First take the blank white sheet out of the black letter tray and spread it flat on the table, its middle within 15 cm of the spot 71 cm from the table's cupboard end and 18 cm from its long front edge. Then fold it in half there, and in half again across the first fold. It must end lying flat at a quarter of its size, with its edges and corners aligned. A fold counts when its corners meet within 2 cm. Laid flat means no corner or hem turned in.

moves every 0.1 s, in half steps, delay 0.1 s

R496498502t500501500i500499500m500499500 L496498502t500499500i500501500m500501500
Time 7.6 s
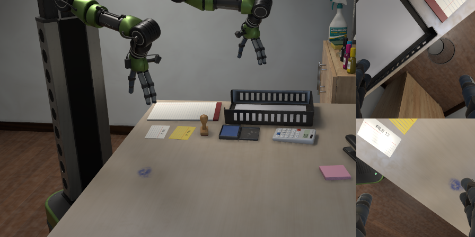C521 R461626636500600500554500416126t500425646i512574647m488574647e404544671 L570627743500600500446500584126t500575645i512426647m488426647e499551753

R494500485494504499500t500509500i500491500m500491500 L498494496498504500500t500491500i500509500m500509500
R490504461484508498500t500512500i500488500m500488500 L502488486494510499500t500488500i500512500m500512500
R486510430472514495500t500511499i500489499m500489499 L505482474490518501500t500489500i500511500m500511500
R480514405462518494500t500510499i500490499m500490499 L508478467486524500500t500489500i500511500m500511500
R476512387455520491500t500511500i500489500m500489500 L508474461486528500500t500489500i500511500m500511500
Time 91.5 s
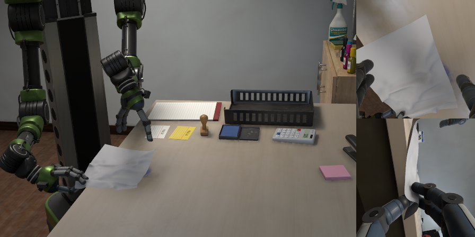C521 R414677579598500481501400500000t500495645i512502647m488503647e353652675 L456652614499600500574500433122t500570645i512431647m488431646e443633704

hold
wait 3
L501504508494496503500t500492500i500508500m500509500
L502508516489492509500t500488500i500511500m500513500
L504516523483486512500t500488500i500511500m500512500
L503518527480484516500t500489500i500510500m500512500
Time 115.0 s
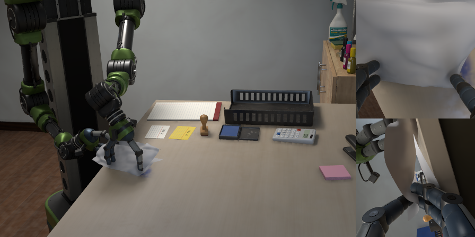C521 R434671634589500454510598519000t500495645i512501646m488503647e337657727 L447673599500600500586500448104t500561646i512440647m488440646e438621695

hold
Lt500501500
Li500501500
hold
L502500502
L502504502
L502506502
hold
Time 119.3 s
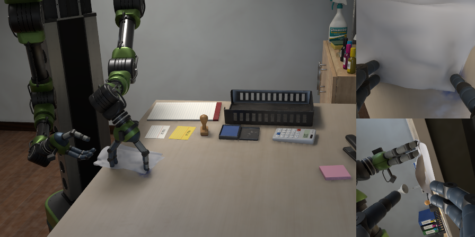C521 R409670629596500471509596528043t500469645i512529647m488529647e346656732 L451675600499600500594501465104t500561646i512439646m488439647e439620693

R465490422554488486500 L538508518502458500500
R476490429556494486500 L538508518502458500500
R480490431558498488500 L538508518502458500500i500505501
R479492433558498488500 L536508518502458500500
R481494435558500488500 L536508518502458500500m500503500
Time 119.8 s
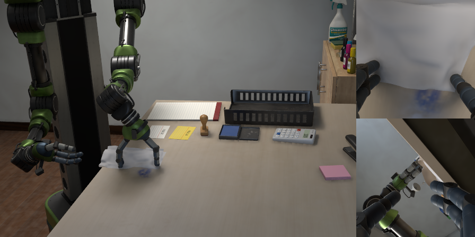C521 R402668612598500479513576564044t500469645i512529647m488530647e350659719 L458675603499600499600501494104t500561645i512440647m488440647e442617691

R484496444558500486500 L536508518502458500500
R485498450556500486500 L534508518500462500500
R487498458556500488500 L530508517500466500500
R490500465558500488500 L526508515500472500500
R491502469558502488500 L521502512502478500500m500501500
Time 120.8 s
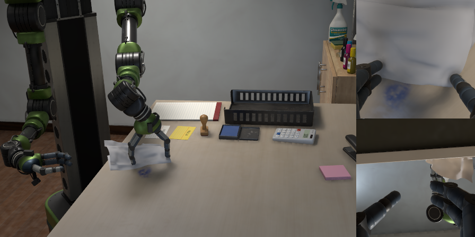C521 R397669593598499480520499598044t500469645i512529647m488530647e350659709 L467670607499600500596501527101t500561646i512444647m488441647e447613689

R491504475558502488500 L493456505500530500500i500496499
R495506477558502488500 L493460505500534500500
R496506483558500488500 L491462505500534500500
R497508488558500488500 L491464505500532500500
R497508492558500488500 L494470503500528500500
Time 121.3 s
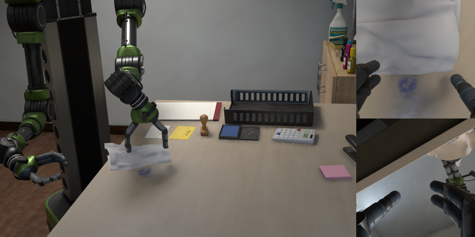C521 R395671588598499479518456588044t500469645i512529647m488530647e349659702 L465661607499600500600501505104t500561646i512440647m488440647e445618692

R497510494558500488500 L496474504500524500500
R498508496547500489500 L498482504500518500500
R498504496529500493500
R500500500
R500498502504500500500
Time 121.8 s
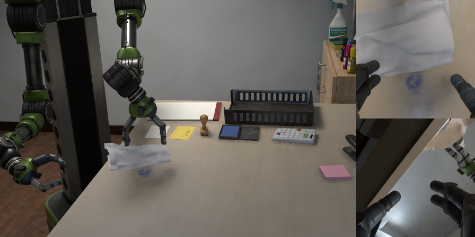C521 R394673587598499479514428568044t500469645i512529647m488530647e349658697 L464657608499600500600501491104t500561646i512440646m488440647e445620694

hold
L500498504
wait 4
R502496502
hold
hold
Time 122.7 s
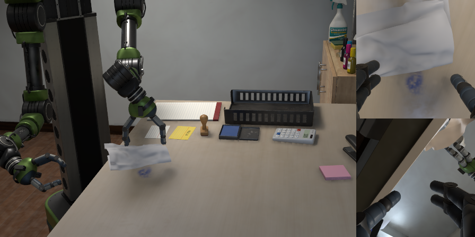C521 R394673587598499479514428568044t500469645i512529647m488530647e349658697 L464657608499600500600501491104t500561646i512440646m488440647e445621694

hold
R500500500519500496500 L483512494500488500500
R500504498537500492500 L463528486500474498500
R498508496552500488500 L448544482500466498500
R498510496556500488500 L448554482500466498500
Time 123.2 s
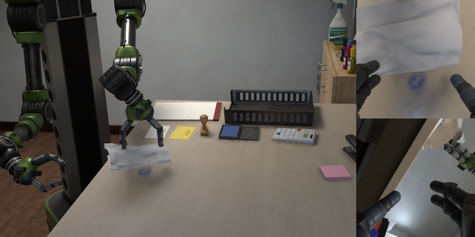C521 R395673586598499479512419558044t500469645i512529647m488530647e349658695 L460660606499600500600501500104t500561646i512440646m488440647e444618692

R498510496558500488500 L463558490498476500500
R498508496558498488500 L478558496498486500500
R498508496556498488500 L492552501
R498508496551500490500 L498542502
R498506496543500491500 L500526502
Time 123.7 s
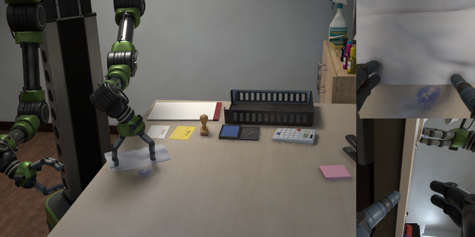C521 R394675585598499479503402519044t500469645i512529647m488530647e348656687 L454672604500600500599500514105t500561646i512440646m488440647e440611688

R500504498533500494500
R500500498521498496500 Lt500499500
hold
hold
R500500502500500500500
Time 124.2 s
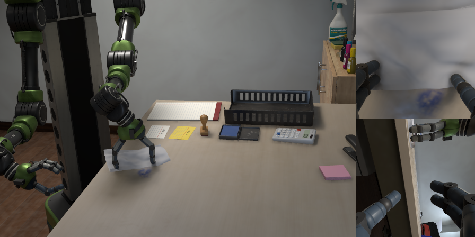C521 R394676584598500479500400500044t500469645i512529647m488530647e347655682 L454674603500600500599500514105t500561645i512440646m488440647e440611687

hold
Lm500501500
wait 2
L500504504
L500506504
L500508504
hold
R502498500 L502508504m500501501
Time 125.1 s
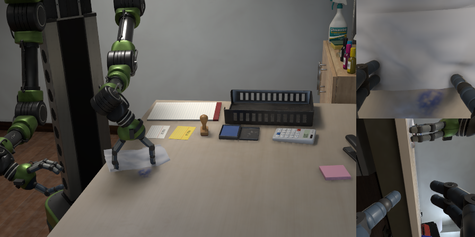C521 R394677584598500479500400500044t500469645i512529647m488530647e347655682 L454675603500600499599500514105t500562645i512440646m488440646e440611687

hold
hold
Lt500499500i500501501
Lm500502501
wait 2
L500488504
L499476506
R500498502 L499454506500504498500t500498501m500502500
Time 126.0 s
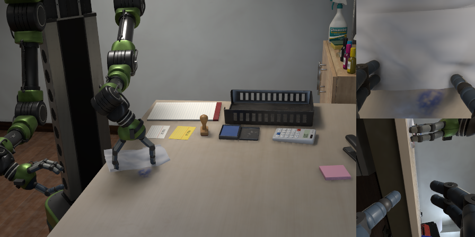C521 R394677584598500479500400500044t500469645i512529647m488530647e347655682 L454674603499600500599501513105t500561645i512440647m488440647e440611687

L501440506500510498500t500499501m500500499
L503444508500520498500t500501500
L503458510500528500500
L503476508500524500500i500499499m500499500
hold
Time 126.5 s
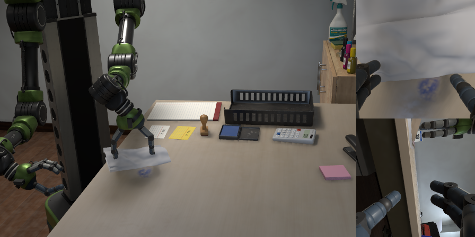C521 R394676584598500479500400500044t500469645i512529647m488530647e347655682 L454665604500600500600500504103t500561646i512441647m488441646e440615690

hold
hold
hold
L500498504500502500500t500499500i500502500m500501500
L501496506500516500500t500491500i500510500m500510500
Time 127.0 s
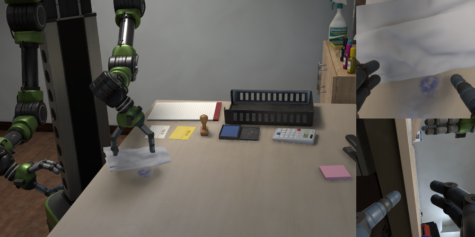C521 R394677584598500479500400500044t500469645i512529647m488530647e347655682 L454663604500600500600500498105t500561645i512440646m488440646e440617691

L501492508500530500500t500488500i500513500m500512500
L503490508500542500500t500488500i500513500m500512500
L503488508500546500500t500488500i500513500m500512500
L503490510500546500500t500488500i500513500m500512500
L503490510498546500500t500488500i500513500m500512500
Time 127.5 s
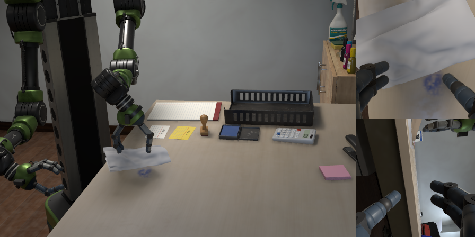C521 R394677584598500479500400500044t500469645i512529647m488530647e347655682 L455662605500600500597500477075t500547646i512455646m488454646e440622695

L503488510498546500500t500488500i500511500m500512500
L503488510500546500500t500497500i500502500m500502500
L503488510500546500500t500492498i500506499m500506499
L503490510500546500500t500498500i500501500m500501500
L503490510500544500500t500493499i500505500m500506500
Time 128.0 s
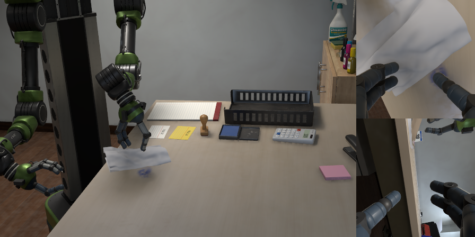C521 R394677584598500479500400500044t500469645i512529647m488530647e347655682 L455660607500600500584500445049t500534645i512468646m488467646e442628700

L503490510500542500500t500500501i500500501m500502501
L503490508498538500500t500496500i500503500m500504500
L503492508500534502500t500502500i500499500m500499500
L501492506500528502500t500502500m500499500
L501492506500522500500
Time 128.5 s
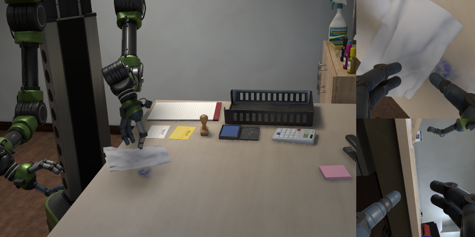C521 R394677584598500479500400500044t500469645i512529647m488530647e347655682 L456658609500600500563500423040t500529645i512471646m488471647e443632704

hold
hold
hold
hold
L502518502500506502500
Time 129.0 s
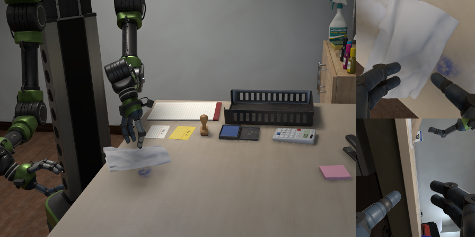C521 R394677584598500479500400500044t500469645i512529647m488530647e347655682 L456658609500600500555500417044t500531645i512470646m488470647e444633705

L504538502500510502500
L506556503500512500500
L506558503498512500500
L504556502498510500500
L504550502
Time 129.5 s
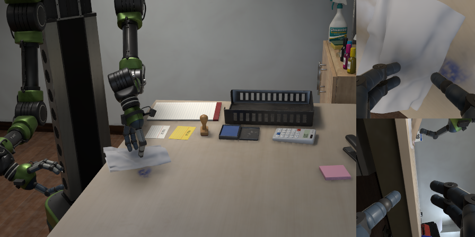C521 R394677584598500479500400500044t500469645i512529647m488530647e347655682 L456667609500600500549500413044t500531645i512470646m488470647e445635707

L502540502
L502530504
L500518504500500500500
hold
L500502502
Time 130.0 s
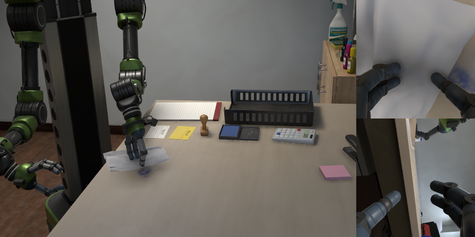C521 R394677584598500479500400500044t500469645i512529647m488530647e347655682 L457674609500600500548500412044t500531645i512470646m488470647e445637709

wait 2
Li500500501
L500504502
hold
L500506502
Lt500500501
Lm500499500
hold
L500506504
hold
Li500501500
hold
L496506502500492500500
L490506499500482500500
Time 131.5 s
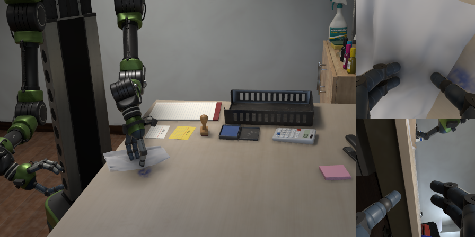C521 R394676584598500479500400500044t500469645i512529647m488530647e347655682 L457674609500600500548500412044t500531646i512470647m488470646e445637709

L484506496500472500500
L480506496500466500500
L478506496500462500500t500500499
L476506495500458502500
L476506495500456502500
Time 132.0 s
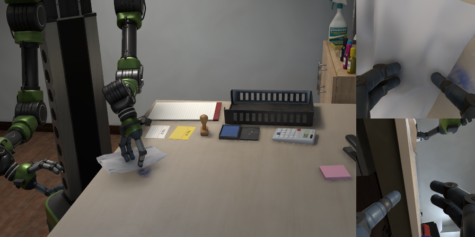C521 R394676584598500479500400500044t500469645i512529647m488530647e347655682 L453674608501600500566499425044t500532646i512470646m488470646e443635707

L476506495500456500500t500499500m500499501
L477504493500456500500
L477504493500454500500m500498501
L479506494500454500500
L476506495500456500500t500498500i500499500
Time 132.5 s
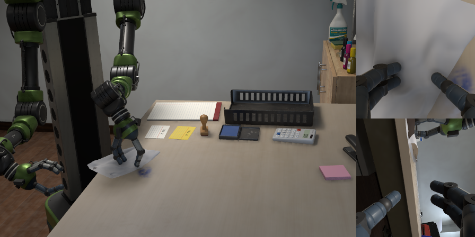C521 R394676584598500479500400500044t500469645i512529647m488530647e347655682 L449674606500600500587500450044t500532645i512471646m488471646e439629701

L476506495500456498500
L476506495500456498500
L476506495500454500500i500499501
L476506495500456500500m500497501
L478506496500458500500
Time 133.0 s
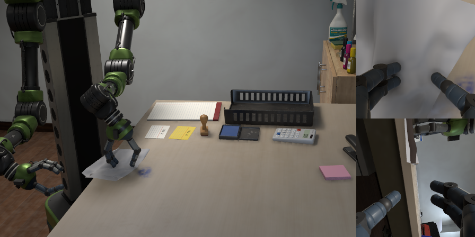C521 R394676584598500479500400500044t500469645i512529647m488530647e347655682 L444674604500600500598500480044t500532645i512471646m488471646e436621694

L480506496500462500500t500498500
L484506498500468500500
L486506498500476500500
L492506501500486498500i500499500m500497501
hold
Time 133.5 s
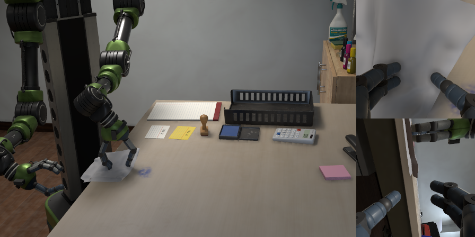C521 R394676584598500479500400500044t500469645i512529647m488530647e347655682 L441674602500600499600500504044t500531645i512470647m488470647e433610688

hold
L497506506500498500500i500498501
hold
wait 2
L497506506502504500500
L497506506502506500500m500496501
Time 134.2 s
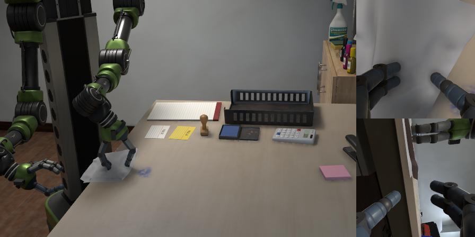C521 R394676584598500479500400500044t500469645i512529647m488530647e347655682 L440674602500600499600500506044t500531645i512470647m488470647e433609687

L497506506500508500500
L497506506500508500500
hold
L497504506500504498500
L497492506
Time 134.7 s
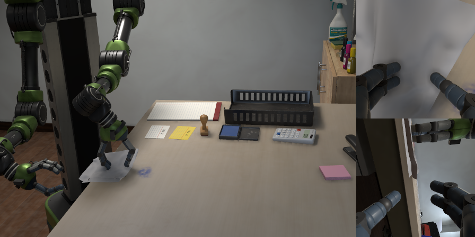C521 R394676584598500479500400500044t500469645i512529647m488530647e347655682 L440674602500600500600500501044t500530645i512470647m488470647e433610688

L499478506t500500501
L500458504
L502446504t500501500i500500499m500501499
L500456504i500501499m500503499
hold
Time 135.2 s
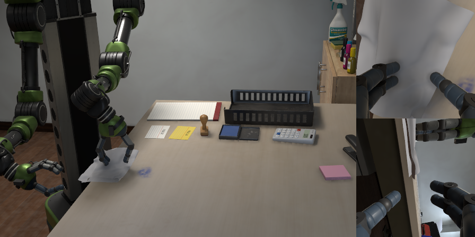C521 R394677584598500479500400500044t500469645i512529647m488530647e347655682 L440669602501600500600499501045t500530646i512469647m488467647e433612689

hold
hold
hold
L502498504
L505496511500508502500t500509500i500492500m500492500
L509490525500522502500t500517500i500484500m500484500
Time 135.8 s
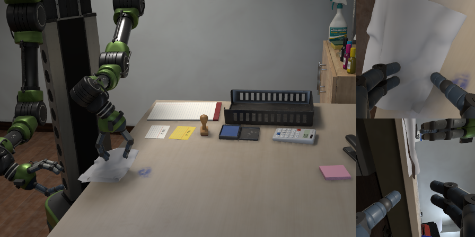C521 R394677584598500479500400500044t500469645i512529647m488530647e347655682 L439666602501600500600499501044t500531646i512470646m488470647e432612689

L516486540502536502500t500524500i500477500m500477500
L520482553502548502500t500526500i500474500m500474500
L524480559502554504500t500525500i500473500m500473500
L523480561502556504500t500517500i500480499m500480499
L521484563502556504500t500511499i500489499m500488499
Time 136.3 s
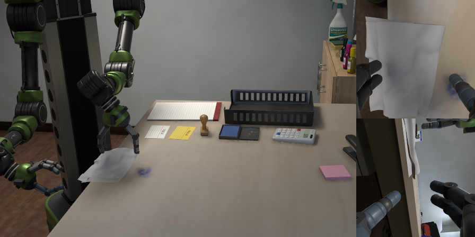C521 R394676584598500479500400500044t500469645i512529647m488530647e347655682 L442664610499600501597501475109t500563646i512438647m488438648e435626698

L517488564502556502500t500506499i500496499
L513494566502556502500i500498500
L509500565502558502500t500501500
L507504567504558502500
L505506567504556502500
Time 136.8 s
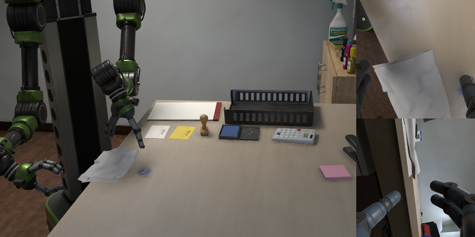C521 R394677584598500479500400500044t500469645i512529647m488530647e347655682 L446661623497600503578504437126t500575645i512426646m488426646e439639712

L505506567504556502500
L505506565504554504500
L503504559504548504500
L503504549504540502500
L502502534502528502500
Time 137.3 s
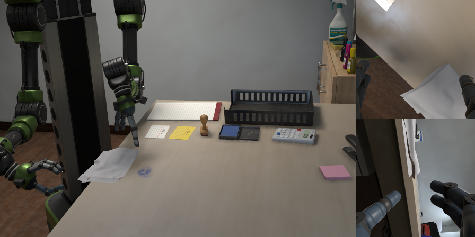C521 R394677584598500479500400500044t500469645i512529647m488530647e347655682 L446663637497600506546507412126t500575645i512426646m488426647e442648725

hold
hold
hold
hold
R525498509 L500510502498500500500
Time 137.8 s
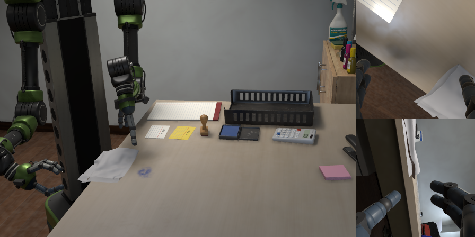C521 R394677584598500479500400500044t500469645i512529647m488530647e347655682 L446663641497600508535508407126t500575645i512426646m488426647e443649728

R549500514 L498522500496500498500
R569502516 L496534498494500497500
R575502512 L496540498494500497500
R574502506 L496540498
R566500499 L498538500496500500500
